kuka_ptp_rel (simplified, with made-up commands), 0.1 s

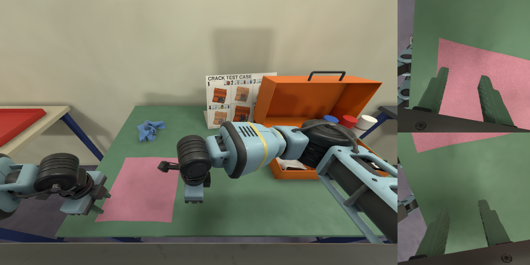R joints 97 12 -91 115 79 -91 12, 325 14 100, 1 1 -100, 100 1 1, 39. L joints 104 78 -109 135 -107 75 -30, 308 332 55, 0 1 -100, 100 0 0, 40. Torso joints 475. Base. Head 0 44. Camera 149 0 549, 72 0 -70, 0 -100 0

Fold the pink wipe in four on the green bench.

R: PTP_REL {A1 -0.46, A2 -3.12, A3 -1.34, A4 -1.96, A5 -0.82, A6 0.87, A7 1.40}
L: PTP_REL {A1 -0.50, A2 0.20, A3 -0.40, A4 0.43, A5 -0.87, A6 -0.38, A7 0.43}
